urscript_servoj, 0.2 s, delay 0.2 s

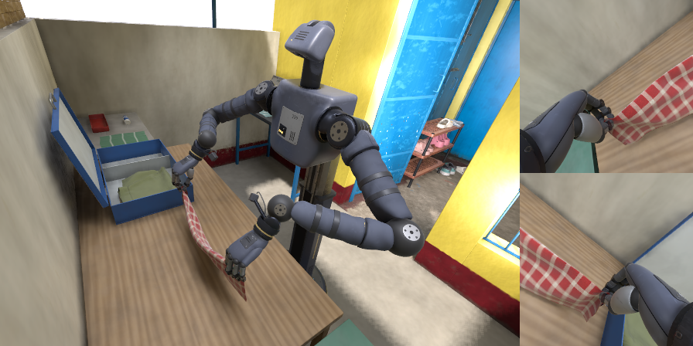R joints 44 50 -65 125 23 -79 68, 486 -173 196, 6 0 -100, 100 2 6, 0, tips 18 47 122, 16 60 126, 4 50 124, -13 49 122, -28 51 109. L joints 18 61 -34 125 29 -69 52, 479 279 196, 6 0 -100, -100 -2 -6, 0, tips 18 -46 121, 24 -58 126, 4 -53 123, -13 -51 122, -27 -53 110. Torso joints 820. Base. Camera 714 687 806, -49 -70 -52, -84 53 7
servoj([0.7652, 0.8793, -1.1297, 2.1832, 0.4029, -1.3772, 1.1805]) # right
rq_move(255) # right
set_thumb([0.018, 0.047, 0.122]) # right
set_index([0.016, 0.060, 0.126]) # right
set_middle([0.004, 0.050, 0.124]) # right
set_ring([-0.013, 0.049, 0.122]) # right
set_little([-0.028, 0.051, 0.109]) # right
servoj([0.3185, 1.0607, -0.5958, 2.1884, 0.5081, -1.2087, 0.9160]) # left
rq_move(255) # left
set_thumb([0.018, -0.046, 0.121]) # left
set_index([0.024, -0.058, 0.126]) # left
set_middle([0.004, -0.053, 0.123]) # left
set_ring([-0.013, -0.051, 0.122]) # left
set_little([-0.027, -0.053, 0.110]) # left
set_torso([0.820])
set_base([0.000, 0.000, 0.0000])

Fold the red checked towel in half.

servoj([0.7349, 0.9086, -1.1351, 2.2429, 0.4239, -1.4096, 1.2023]) # right
set_thumb([0.019, 0.070, 0.110]) # right
set_index([0.019, 0.037, 0.117]) # right
set_middle([0.005, 0.045, 0.121]) # right
servoj([0.2642, 1.1110, -0.5882, 2.2462, 0.5314, -1.2219, 0.9503]) # left
set_thumb([0.019, -0.067, 0.110]) # left
set_index([0.020, -0.039, 0.117]) # left
set_middle([0.004, -0.049, 0.121]) # left
set_base([0.000, 0.000, 0.0004])
